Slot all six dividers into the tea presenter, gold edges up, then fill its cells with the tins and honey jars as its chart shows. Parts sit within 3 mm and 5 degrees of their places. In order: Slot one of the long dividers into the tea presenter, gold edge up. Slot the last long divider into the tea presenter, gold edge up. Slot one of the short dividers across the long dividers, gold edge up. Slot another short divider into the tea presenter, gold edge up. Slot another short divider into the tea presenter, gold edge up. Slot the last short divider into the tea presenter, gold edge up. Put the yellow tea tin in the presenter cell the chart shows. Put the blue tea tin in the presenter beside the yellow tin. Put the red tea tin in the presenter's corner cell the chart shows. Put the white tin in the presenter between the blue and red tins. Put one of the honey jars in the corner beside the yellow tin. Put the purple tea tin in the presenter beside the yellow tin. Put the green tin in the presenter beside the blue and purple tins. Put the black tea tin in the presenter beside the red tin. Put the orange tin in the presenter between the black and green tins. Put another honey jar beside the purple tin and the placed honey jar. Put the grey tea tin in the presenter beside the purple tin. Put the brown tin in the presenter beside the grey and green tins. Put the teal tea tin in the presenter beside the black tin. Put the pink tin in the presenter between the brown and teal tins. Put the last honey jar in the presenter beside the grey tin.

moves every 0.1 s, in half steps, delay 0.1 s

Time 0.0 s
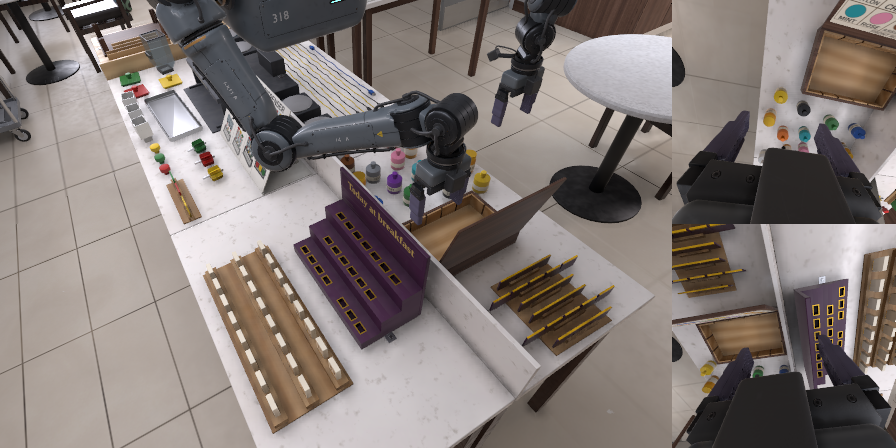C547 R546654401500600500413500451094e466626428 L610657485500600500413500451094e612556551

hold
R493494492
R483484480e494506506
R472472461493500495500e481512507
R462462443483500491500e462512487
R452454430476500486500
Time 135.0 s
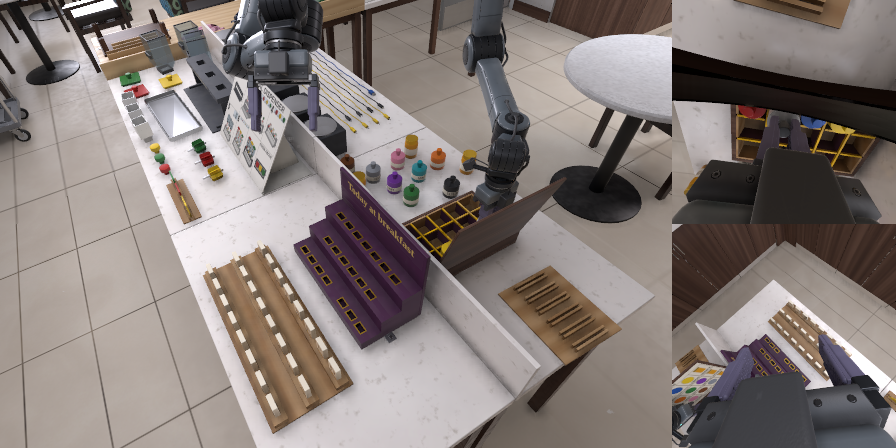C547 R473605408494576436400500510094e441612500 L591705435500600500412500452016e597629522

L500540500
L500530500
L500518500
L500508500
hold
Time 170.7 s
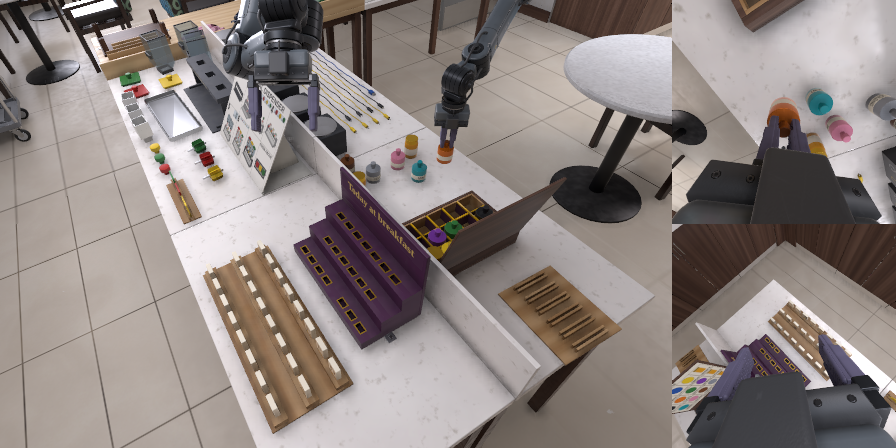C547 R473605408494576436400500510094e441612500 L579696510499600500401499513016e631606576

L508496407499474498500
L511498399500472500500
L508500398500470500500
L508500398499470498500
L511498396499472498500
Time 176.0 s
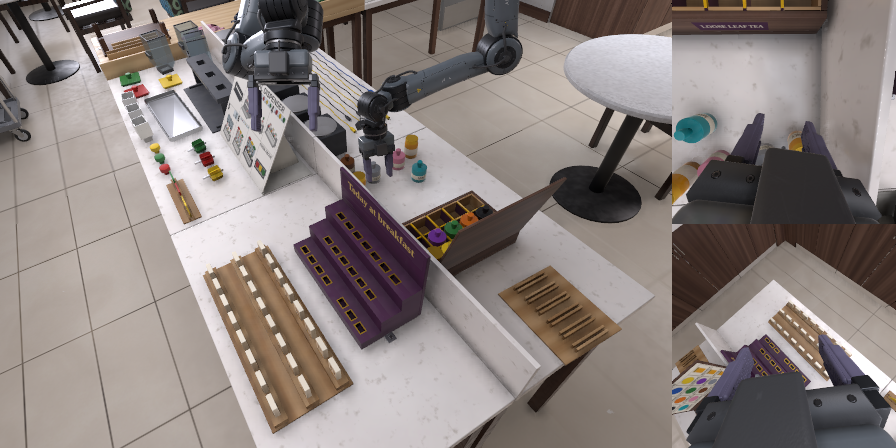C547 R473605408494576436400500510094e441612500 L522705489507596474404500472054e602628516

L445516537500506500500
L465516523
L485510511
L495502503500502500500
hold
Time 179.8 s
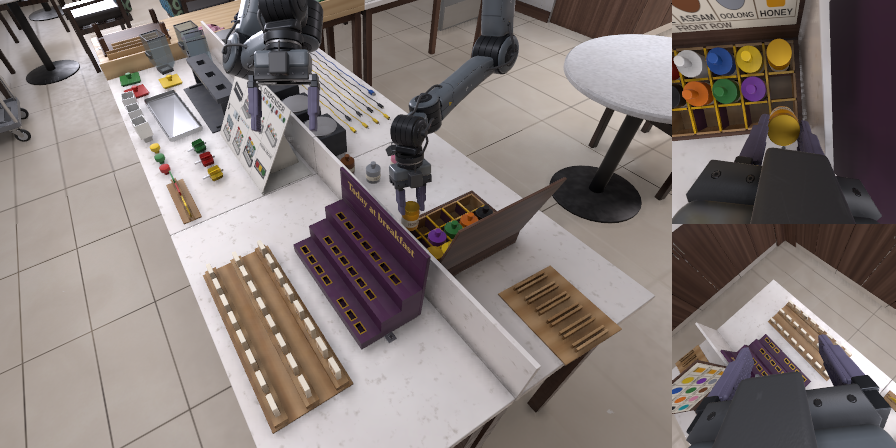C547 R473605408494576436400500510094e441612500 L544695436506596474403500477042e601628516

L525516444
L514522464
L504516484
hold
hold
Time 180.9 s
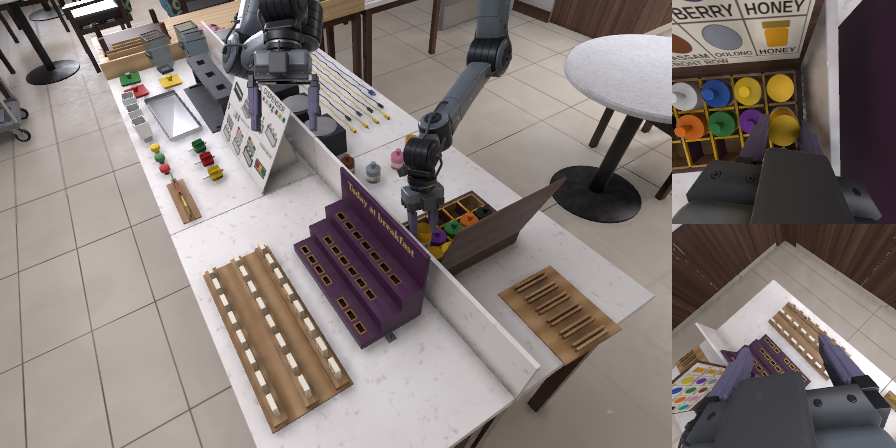C547 R473605408494576436400500510094e441612500 L548703427507596473403500477042e596627512

L500538500e494498490
L500530500e498498492
L502518499
L500508500
hold
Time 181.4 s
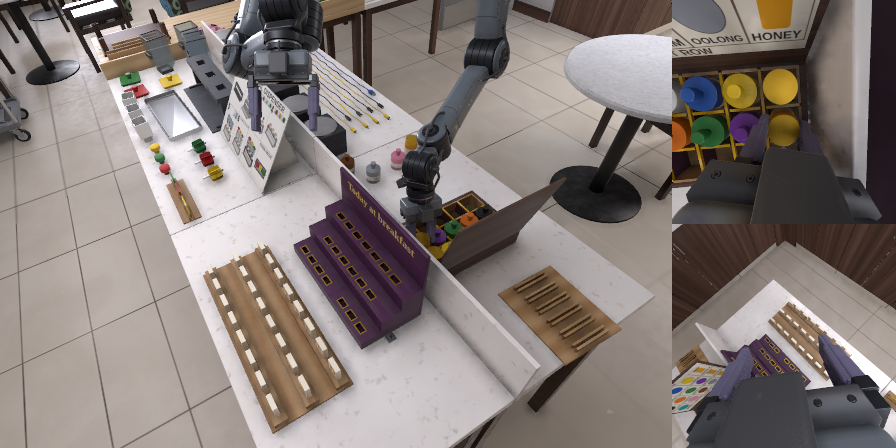C547 R473605408494576436400500510094e441612500 L548711427507596473403500477042e594627510

hold
L500500500500500500518
hold
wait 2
L500498500
L499494503
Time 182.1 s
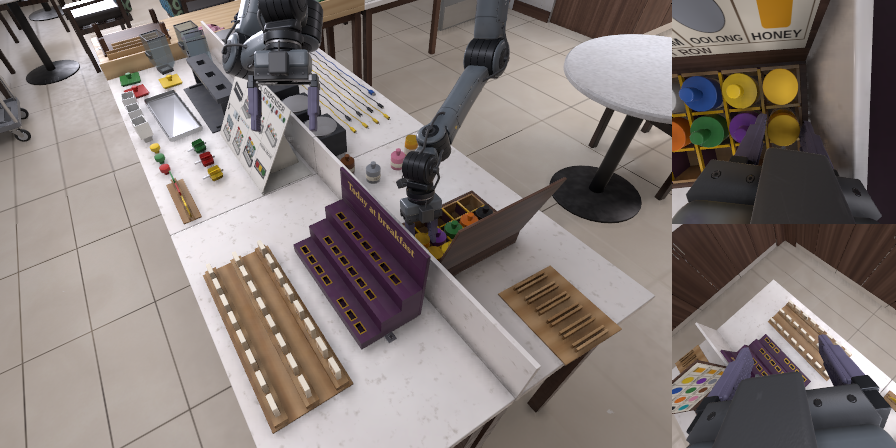C547 R473605408494576436400500510094e441612500 L548711427506596473403500477060e594627510

L499480510500502500500
L496468525500504500500
L487470554504508500500
L478478582508512502500
L474488598511516503500
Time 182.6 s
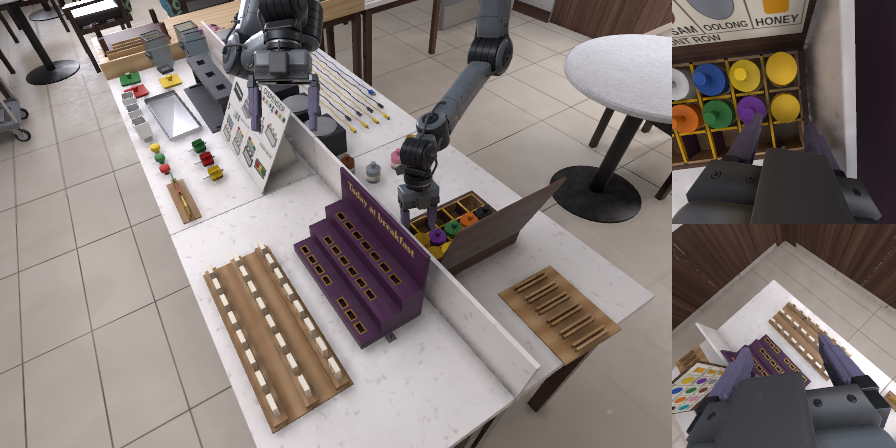C547 R473605408494576436400500510094e441612500 L545704438504597476401500483060e599628518

L472496607512518500500
L467500607512520500500
L467502607513520502500
L466504608514518501500
L466504608513518499500
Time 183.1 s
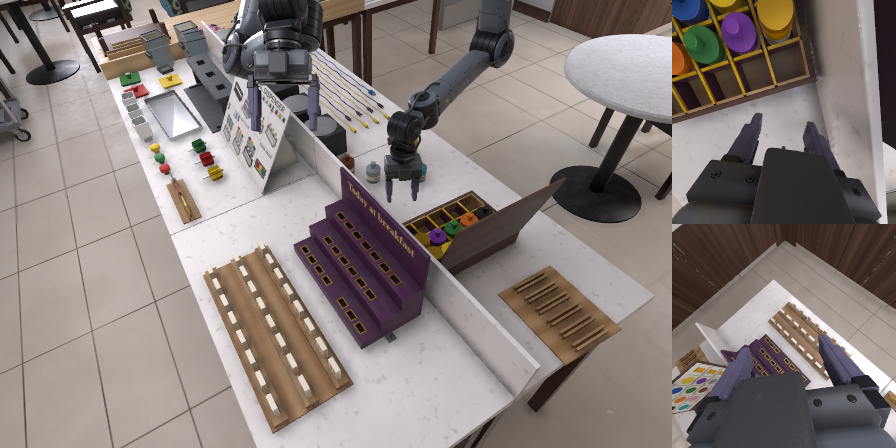C547 R473605408494576436400500510094e441612500 L536704468500599487400500501060e604629532

L467502607511518498500
L468504609512520500500
L467504607513520499500
L466504608512518497500
L468508600508518498500
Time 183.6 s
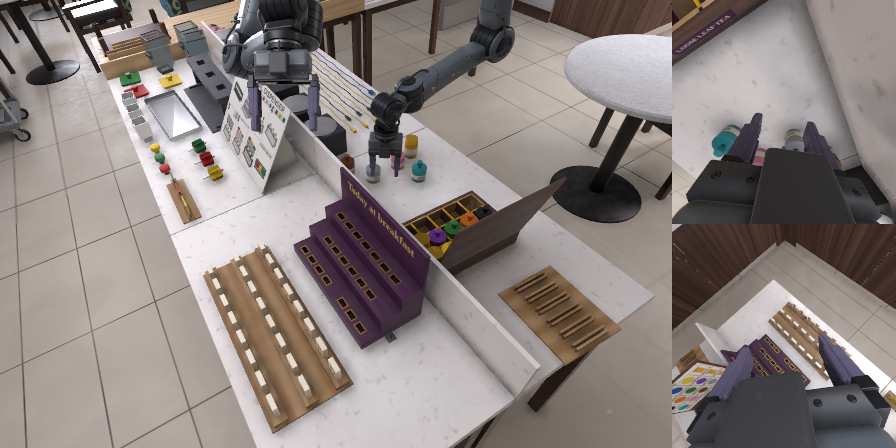C547 R473605408494576436400500510094e441612500 L526705497500600498402500519060e605629538

L472512591504516500500
L481516567503512501500
L488518544502508499500
L493512520
hold
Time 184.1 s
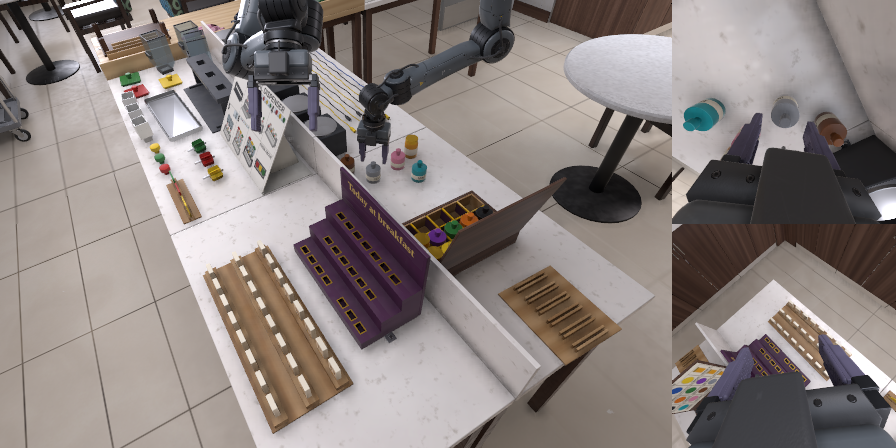C547 R473605408494576436400500510094e441612500 L522709513500600500404501529060e605629538

hold
hold
L500520500500500500460
L501538502500500500460
L501532502500500500460e494502497
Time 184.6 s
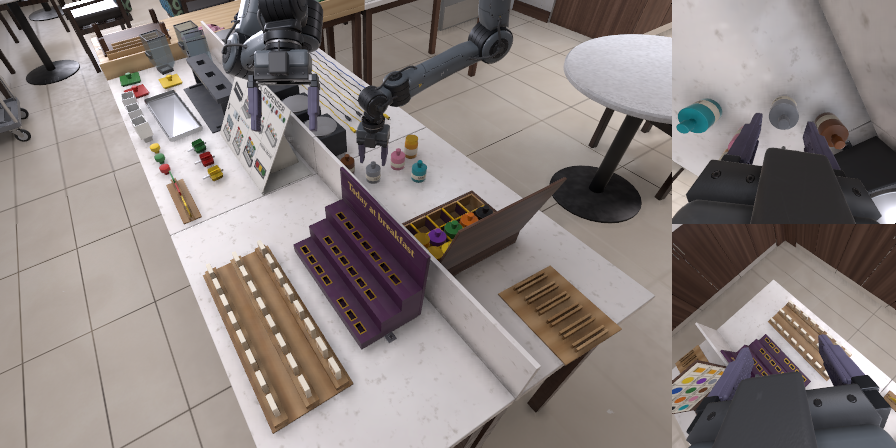C547 R473605408494576436400500510094e441612500 L522712513501600500404501529060e604629538

L500516500e500500496
L501506497e501500497
L500502500501500502460
L500500500500500500466
L500500500500500500500
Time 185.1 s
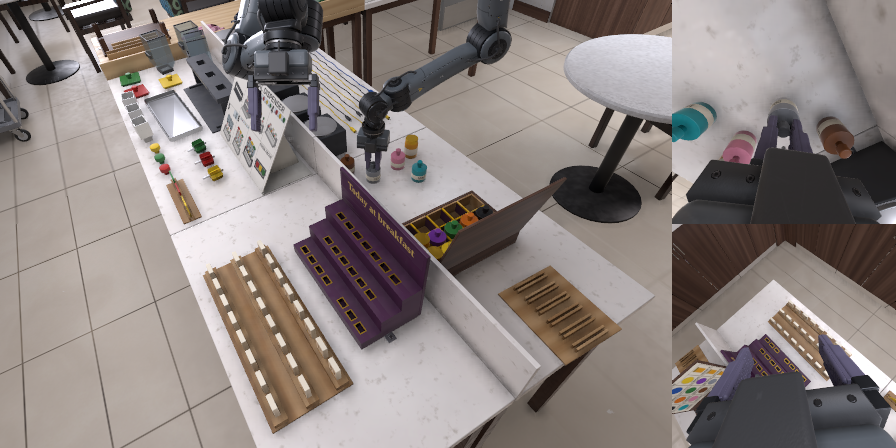C547 R473605408494576436400500510094e441612500 L522715513500600500404500529020e603629537

L500500500
hold
L500496500
L500492500
L502478496500498500500
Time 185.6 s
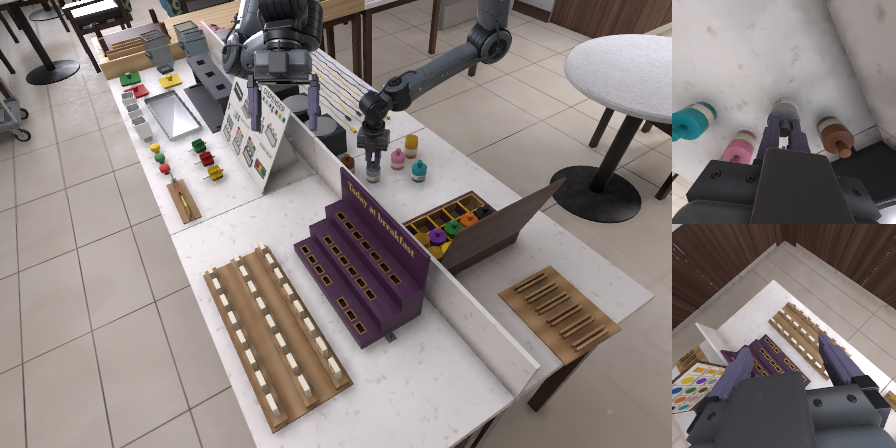C547 R473605408494576436400500510094e441612500 L522715513500600500404500529016e603629537

L506460487500496500500
L514442469500490500500
L521430453500484500500
L529434439500480500500
L532446428499476498500
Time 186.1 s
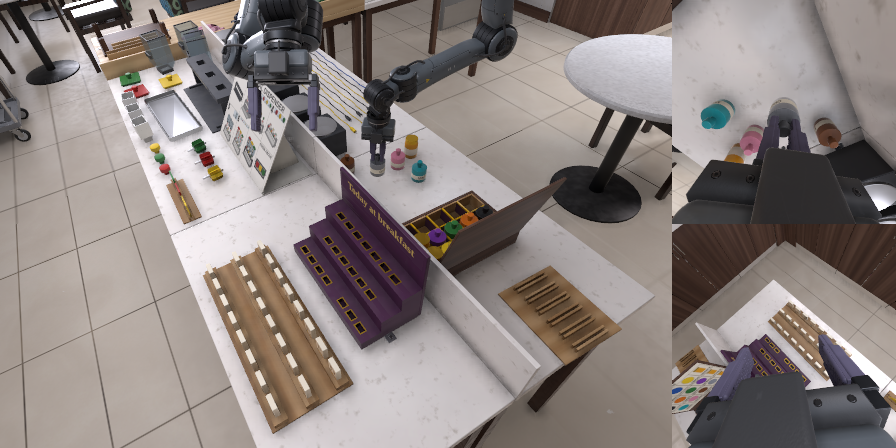C547 R473605408494576436400500509094e441612500 L526699504499600500402499517016e608628540

L536468419499472498500
L539488412500470500500
L542498409500470500500
L544500405499468498500
L545500399499468498500
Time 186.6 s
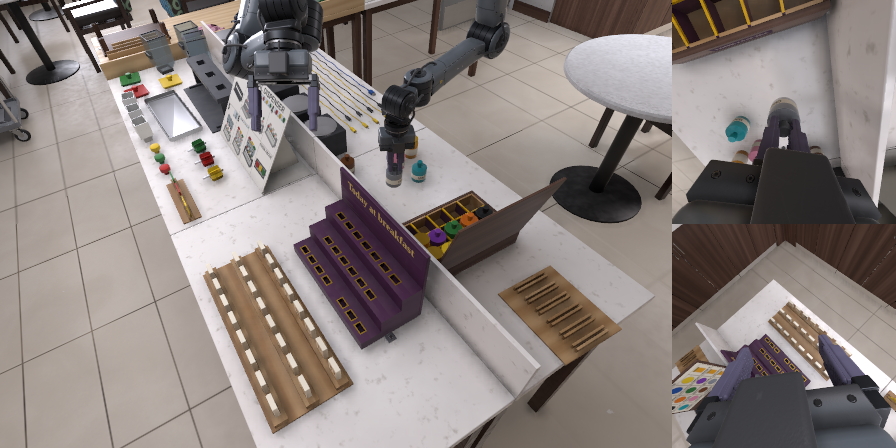C547 R473605408494576436400500510094e441612500 L536695482500600500400500492016e604628543

L544500400500468500500
L545500402500466500500
L544500405499468498500
L538502415497472499500
L531508431498476501500
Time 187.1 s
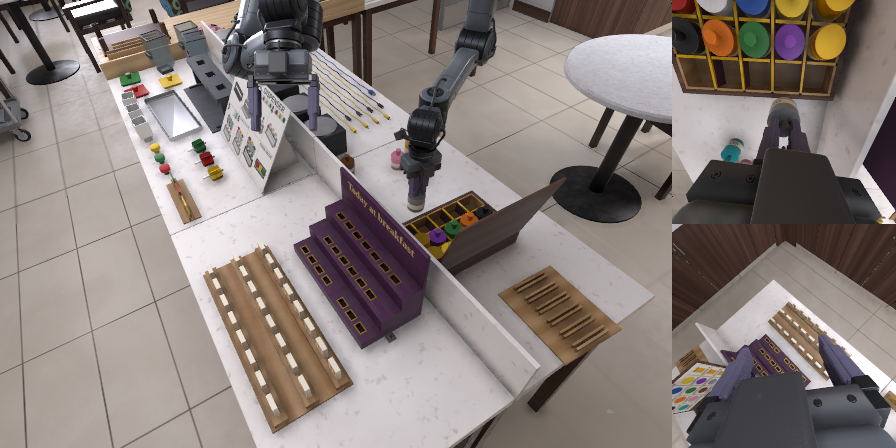C547 R473605408494576435400500510094e441612500 L550695454500600500408500460016e592630533

L522520455500484500500
L512526472499492498500
L505518488499496498500
hold
hold
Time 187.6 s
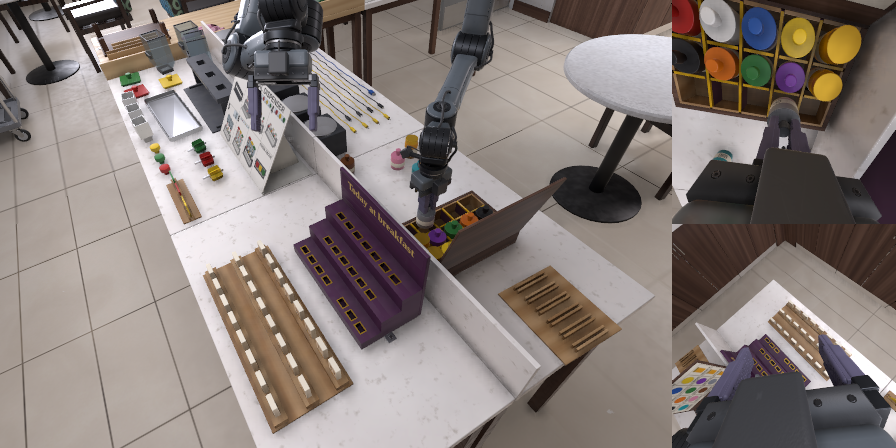C547 R473605408494576436400500510094e441612500 L553700447500600500412500452016e589630528

hold
L500506500
L502514499
L500526500
L500536500
L500542500
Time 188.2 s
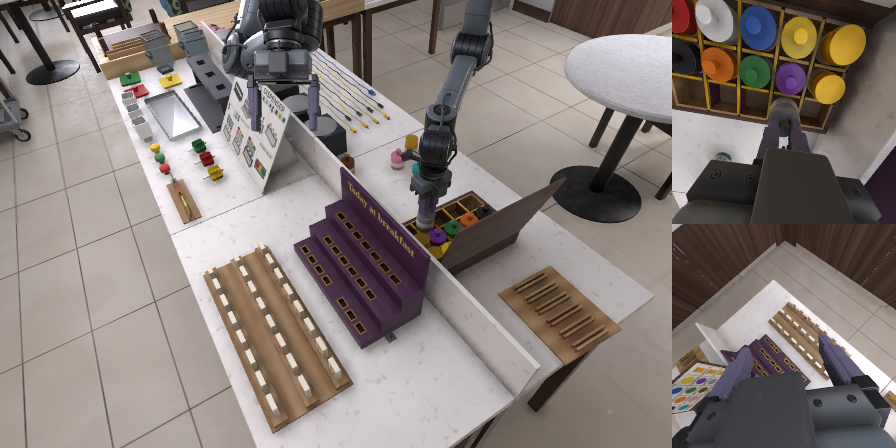C547 R473605408494576436400500510094e441612500 L553704447500600500412500452016e588630527

L500540500
L500530500
L500518500
L500508500
hold
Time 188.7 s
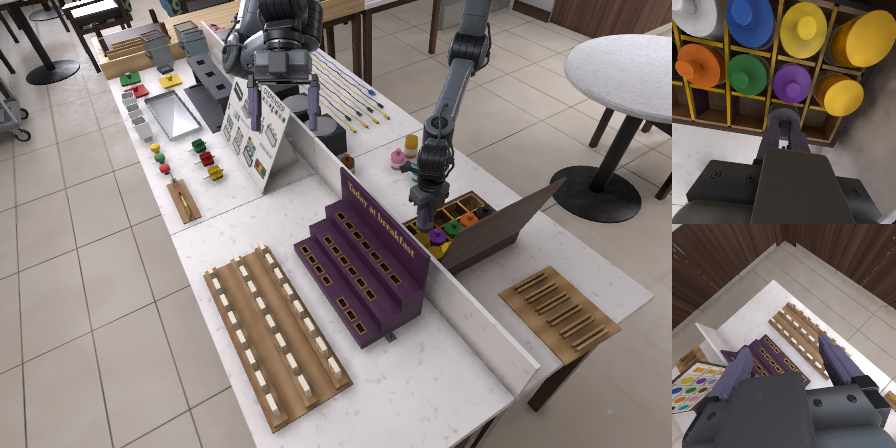C547 R473605408494576436400500510094e441612500 L553712447500600500412500452016e586630526

hold
L500500500500500500540
L500500500500500500540
L500500500500500500540
L500498500500500500540
L500498500500500500540
L498494501500500500527
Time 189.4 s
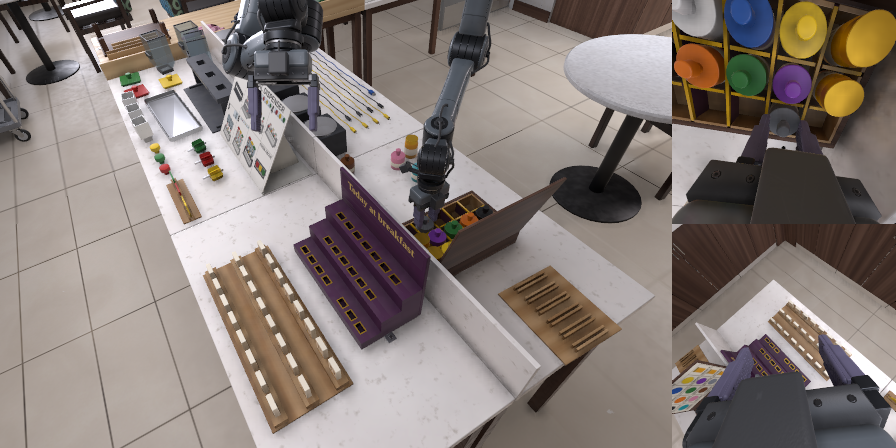C547 R473605408494576436400500510094e441612500 L553712447500600500412500452046e586630526

L495482507500502500500
L488470519500506500500
L474472543500512500500
L460480563500518500500
L450488578500522500500
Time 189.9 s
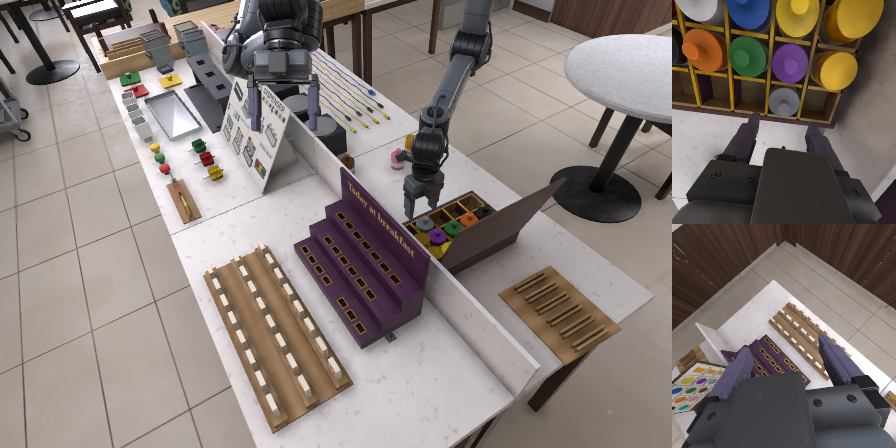C547 R473605408494576436400500510094e441612500 L549706453500600500409500458066e589630530

L444494583500524500500
L444498586501524502500
L442500587501524502500
L442500587500526500500
L443502589502526499500
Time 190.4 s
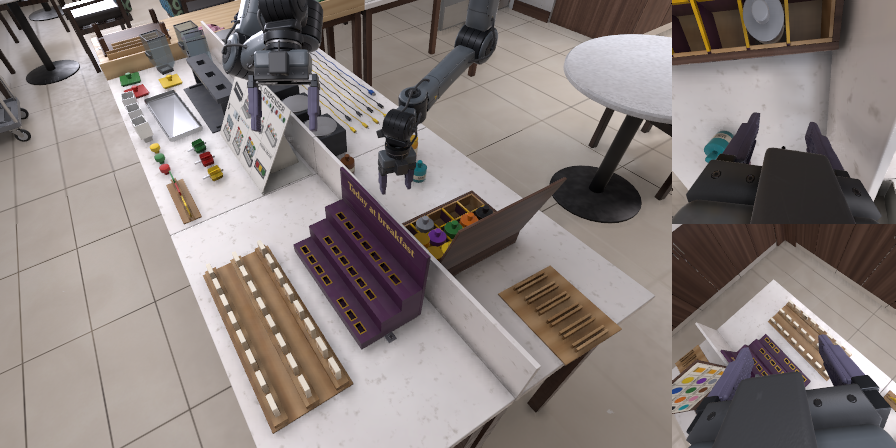C547 R473605408494576436400500510094e441612500 L532705479500600499401500483066e596630539

L444500586500524500500
L444500586501524502500
L442500587501524502500
L442500587500526500500
L442500587500526500500
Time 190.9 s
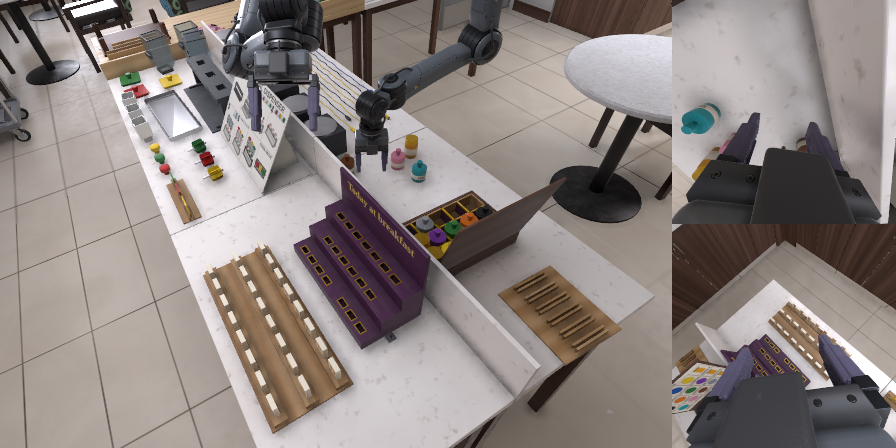C547 R473605408494576436400500510094e441612500 L516705503500600499400500507066e597630537

L444502586502524499500
L445506581503522501500
L452510572501522502500
L464514553500516500500
L478516534500510500500
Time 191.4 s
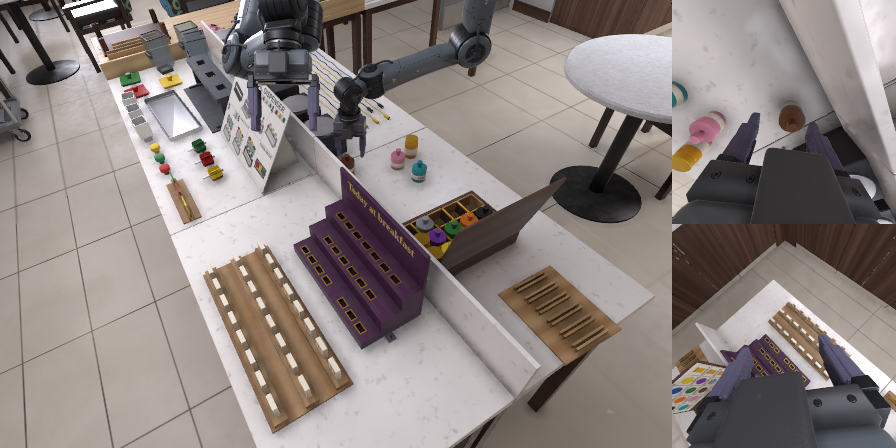C547 R473605408494576436400500510094e441612500 L502707523500600500404500527066e588630536

L490512515
L497504506
hold
hold
L500520500500500500460
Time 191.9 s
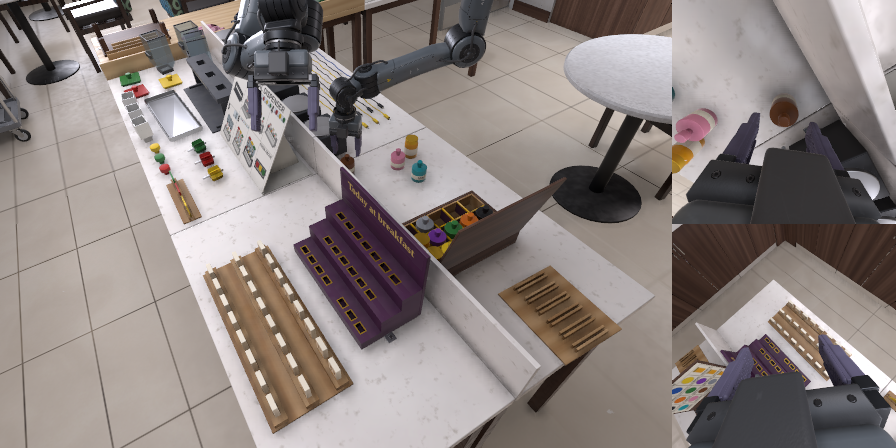C547 R473605408494576436400500510094e441612500 L501709525500600500404500529066e586630536

L500538500500500500460e491498501
L499532503500500500460e492498498
L500516500
L498506501500500500460
L500502500500500500462
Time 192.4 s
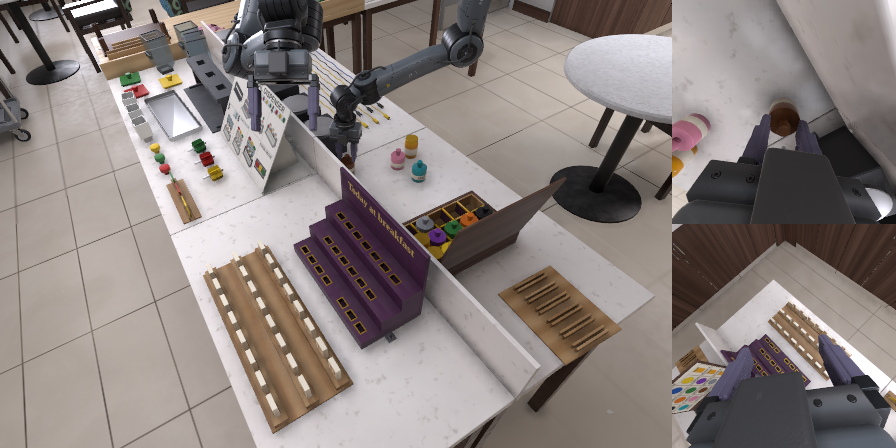C547 R473605408494576436400500510094e441612500 L500715525500600500404500529026e584629536

hold
hold
hold
L500498500
L500496500
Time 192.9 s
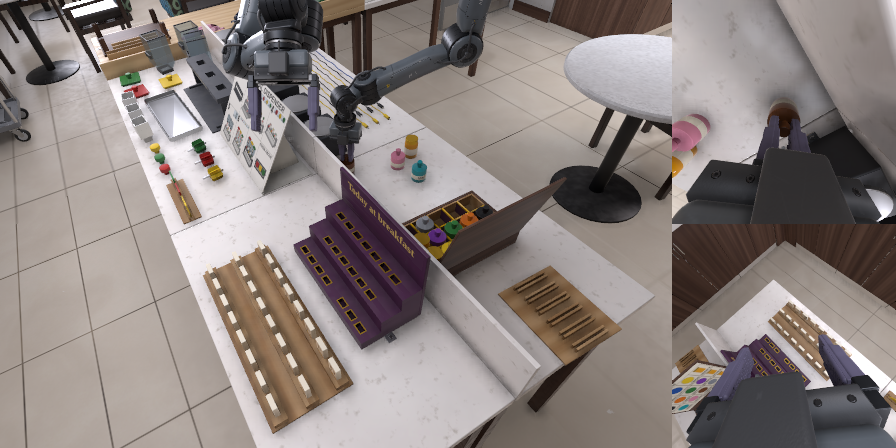C547 R473605408494576436400500510094e441612500 L501715525500600500404500529016e585629536

L500492500
L502478496
L507462489500496500500
L522446474500492500500
L537434460500488500500
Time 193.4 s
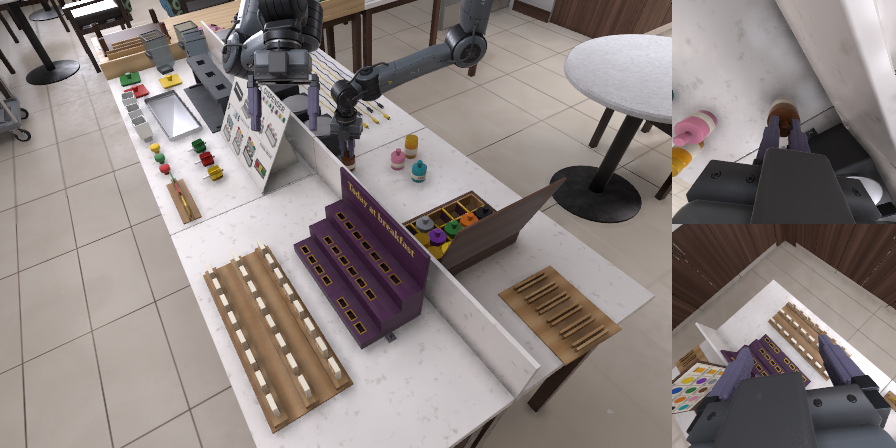C547 R473605408494576436400500510094e441612500 L503707523500600500403500526016e589630535

L549434448500484500500
L552444442500482500500
L556466437502480499500
L560486432502478499500
L564496428499478498500
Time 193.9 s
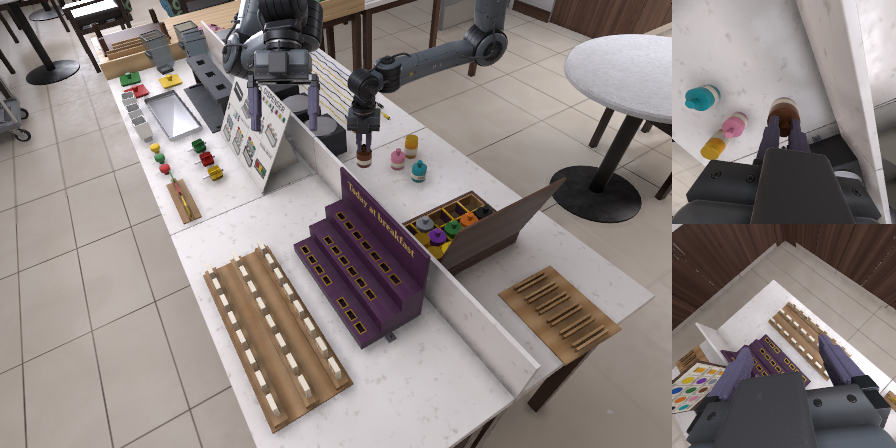C547 R473605408494576436400500509094e441612500 L518695506500600501400499508016e602629537

L568498421497476499500
L569498420500476500500
L570496422500476500500
L568496421499474498500
L570494418499474498500
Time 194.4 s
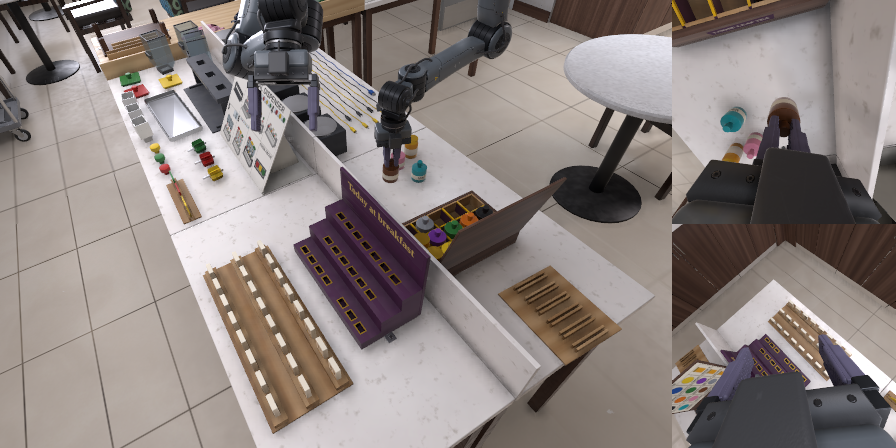C547 R473605408494576436400500509094e441612500 L537694485500600500401500485016e605628543

L569494420500476500500
L569494423500476500500
L569496423499476498500
L569500420499476498500
L563512426499478498500
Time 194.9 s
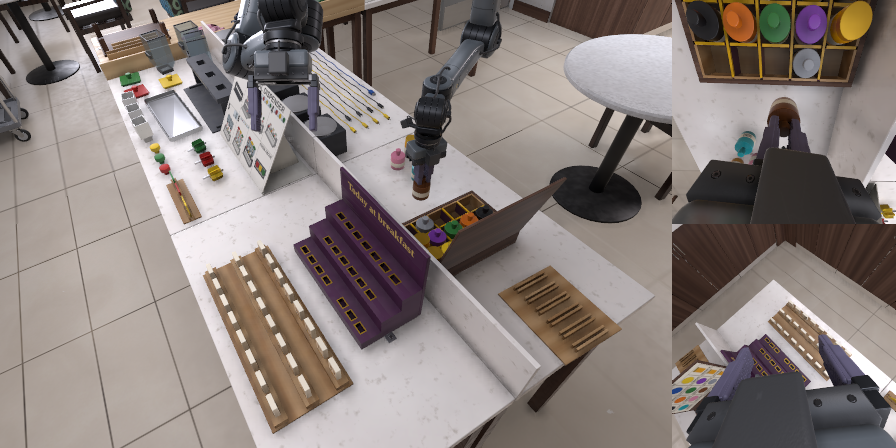C547 R473605408494576436400500510094e441612500 L554693466500600501406500465016e599629544

L554522438498482501500
L536528458498488501500
L521530476499492498500
L508518490
hold
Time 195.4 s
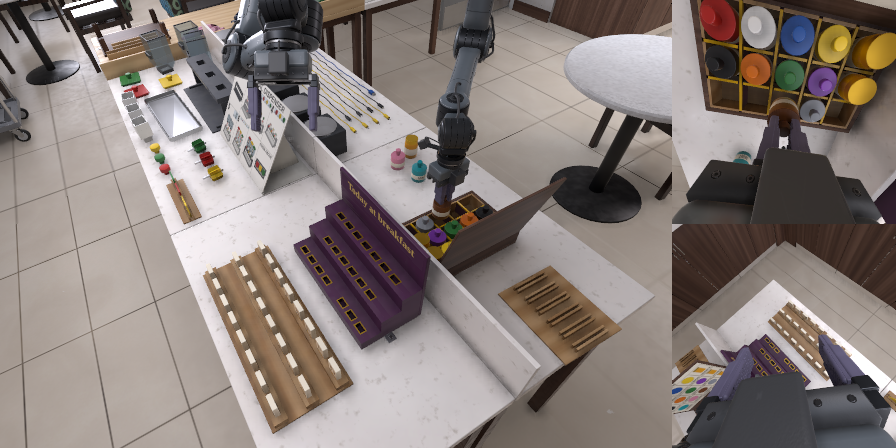C547 R473605408494576436400500510094e441612500 L565699453500600500412500453016e592630538

L500500500
hold
hold
L500506500
L500516500
L500528500
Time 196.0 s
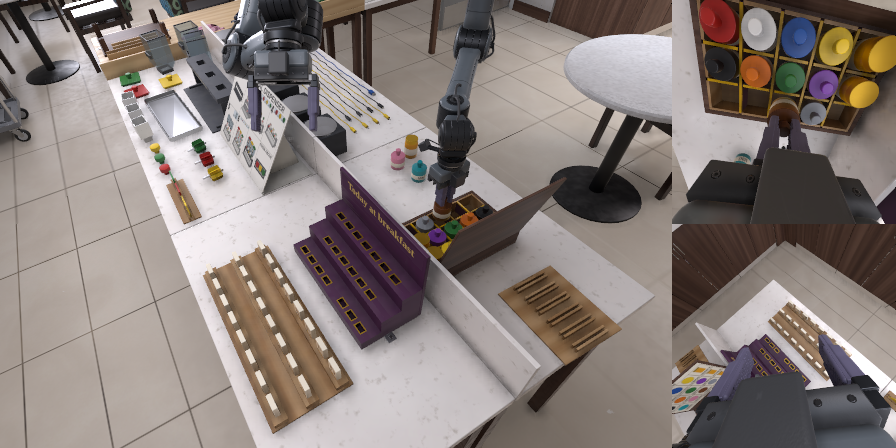C547 R473605408494576436400500510094e441612500 L566701453500600500412500453016e592630538

L500536500
L498540501
L498540501
L500530500
L502518499
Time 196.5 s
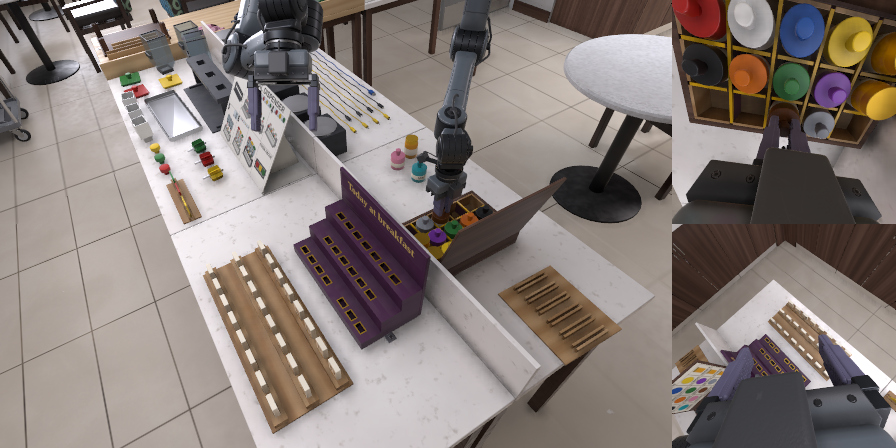C547 R473605408494576436400500510094e441612500 L565711453500600500412500453016e589630536

L500508500
hold
hold
L500500500501500502540
L500500500500500500540
L500500500500500500540
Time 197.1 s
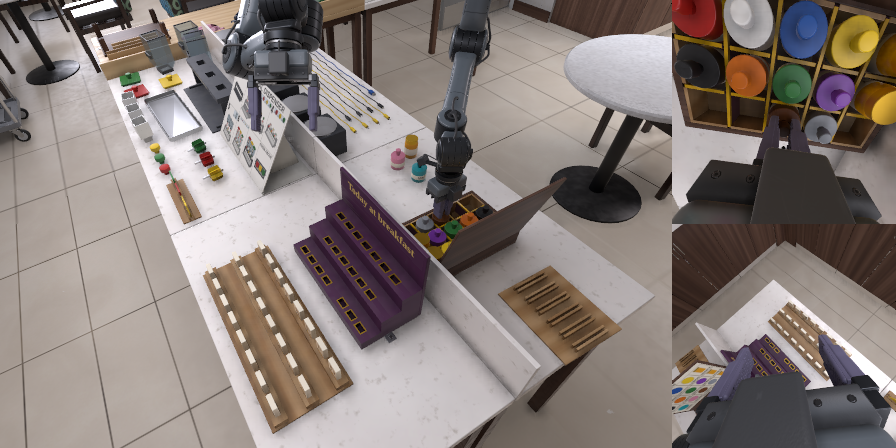C547 R473605408494576436400500510094e441612500 L566712453500600500412500453016e589630536

L500498500500500500540
L500498500500500500540
L498494501500500500538
L499484510
L498472524
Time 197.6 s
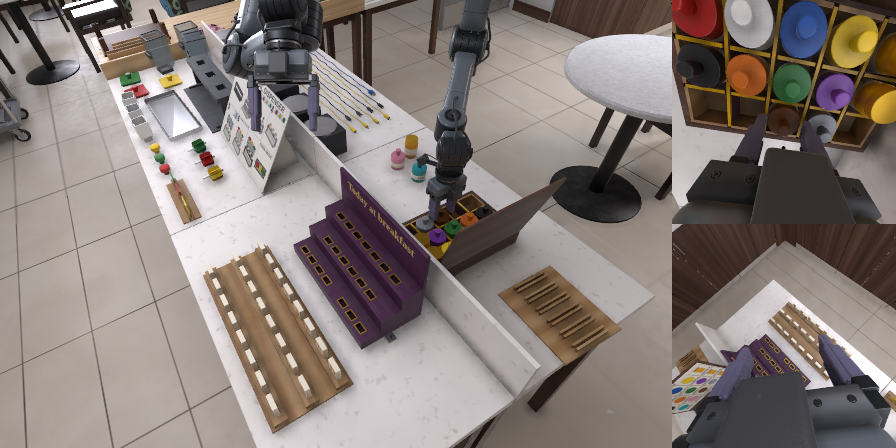C547 R473605408494576436400500510094e441612500 L565711454500600500412500453056e589630537

L495474551
L492478574
L491488591
L491494600
L490498603
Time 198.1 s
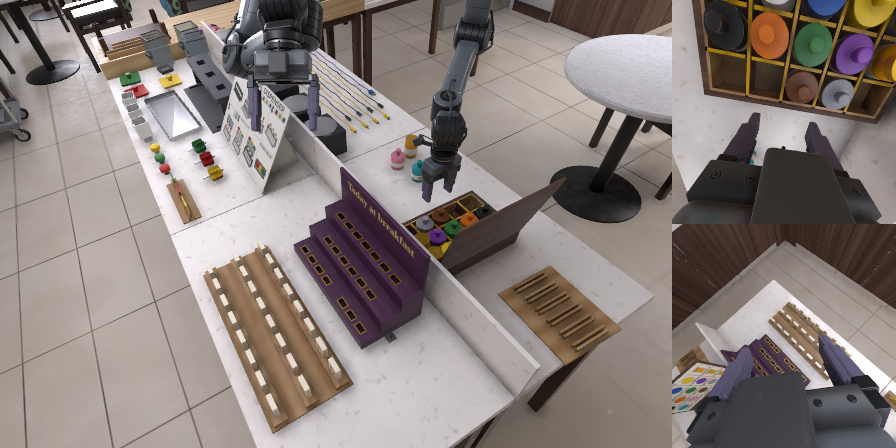C547 R473605408494576436400500510094e441612500 L564705469500600500412500453065e596628550

L489500601
L489502601
L490504598
L492508593e544474539
L491512584e536478530
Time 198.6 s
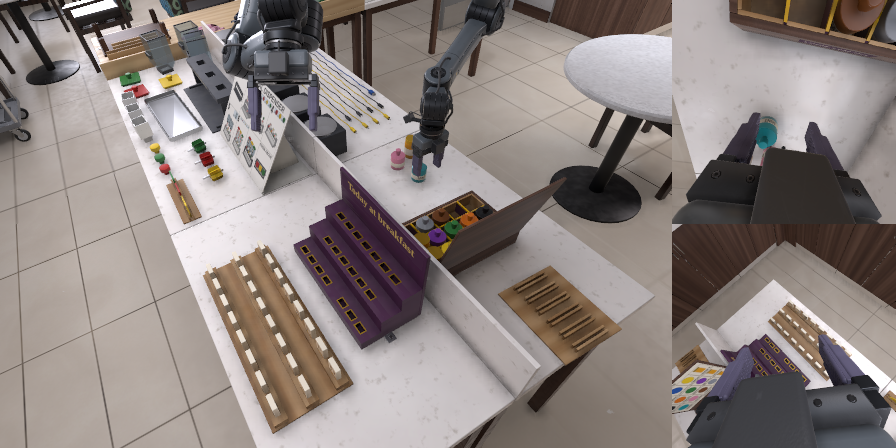C547 R473605408494576436400500510094e441612500 L560706499500600500412500453065e610619569

L493516564e520484523
L495516540e506490515
L498510517
hold
hold
